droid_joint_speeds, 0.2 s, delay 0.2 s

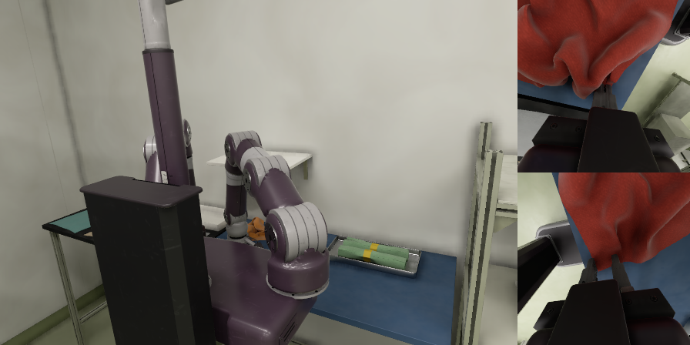R joints -52 60 4 95 -3 20 -36, 327 150 834, 3 1 -100, 100 2 3, 30. L joints 32 40 29 104 -2 7 -114, 341 365 834, 0 0 -100, -99 -11 0, 2. Torso joints 754. Base. Camera -503 -461 1480, 82 51 -27, 51 -86 -6

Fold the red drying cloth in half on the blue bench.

[-0.01, -0.01, 0.00, 0.01, -0.01, 0.00, -0.02, 0.77, 0.00, 0.00, 0.00, 0.00, -0.01, 0.00, 0.01, 0.98, 0.000, 0.000, 0.000, 0.00]
